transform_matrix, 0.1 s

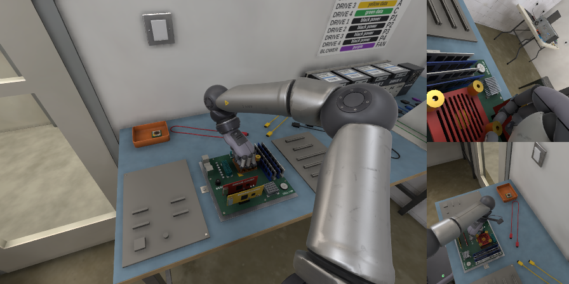R 400 -300 57, 0 0 -100, -98 -18 0, 4, tips 14 26 90, 15 49 91, 5 36 61, -9 34 54. Base. Head -30 42. Camera 123 -44 476, 64 -37 -67, -50 -87 0
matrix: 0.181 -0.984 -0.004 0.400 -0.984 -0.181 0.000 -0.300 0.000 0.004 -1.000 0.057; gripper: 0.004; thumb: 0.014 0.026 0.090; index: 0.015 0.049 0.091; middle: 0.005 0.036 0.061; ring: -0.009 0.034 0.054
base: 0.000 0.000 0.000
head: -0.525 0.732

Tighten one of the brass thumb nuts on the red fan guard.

matrix: 0.172 -0.985 -0.004 0.401 -0.985 -0.172 0.000 -0.300 -0.001 0.004 -1.000 0.057; gripper: 0.000; thumb: 0.015 0.034 0.086; index: 0.017 0.040 0.086; middle: 0.005 0.036 0.059; ring: -0.009 0.034 0.052
head: -0.527 0.732
